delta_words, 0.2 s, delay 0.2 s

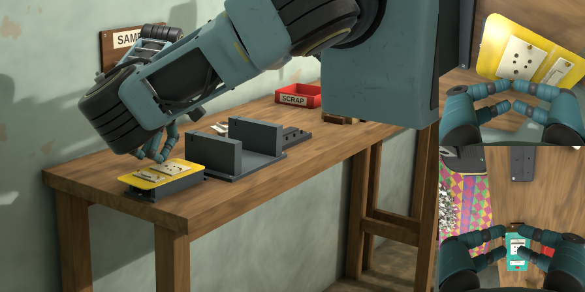R 261 291 1483, 0 100 0, -79 0 62, 14, tips 19 -15 109, 19 15 109, -19 15 109, -19 -15 110. L -123 402 1142, -11 99 3, -32 0 -95, 1, tips 19 9 109, 19 -9 109, -19 -9 109, -19 9 109. Base. Camera 434, 0 31 95, 100 0 0

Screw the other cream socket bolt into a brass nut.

R right 0 tipaway 0 close 1t500500500i500500500m500500500r500500500 L right 1 away 2 cw 7 close 1t500496499i500506497m500506497r500494497 B500500500
